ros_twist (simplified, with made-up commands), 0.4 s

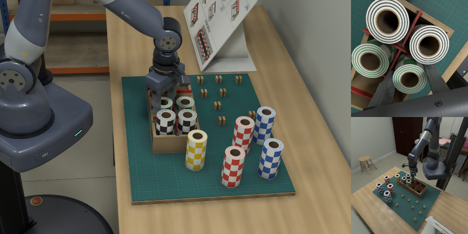R 351 248 967, 0 0 -100, -2 -100 0, 50. Base. Camera 1031 -662 1861, -44 63 -63, 79 61 6

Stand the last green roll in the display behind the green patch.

twist: {linear: {x: -0.001, y: 0.001, z: -0.003}, angular: {x: -0.01, y: 0.00, z: 0.00}}
gripper: {position: 0.066}
cmd_vel: {linear: {x: 0.000, y: 0.000}, angular: {z: 0.000}}
